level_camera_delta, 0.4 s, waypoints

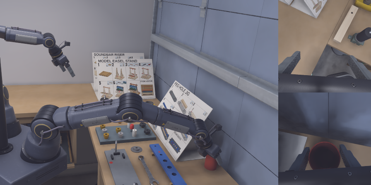R 395 702 1120, 50 80 33, 56 0 -83, 67. L -384 488 1613, 39 86 32, 63 0 -77, 110. Base. Camera 747, 3 34 94, 100 -7 0

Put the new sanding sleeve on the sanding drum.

R500500500500500500494 L500500500500500500500 B500500500
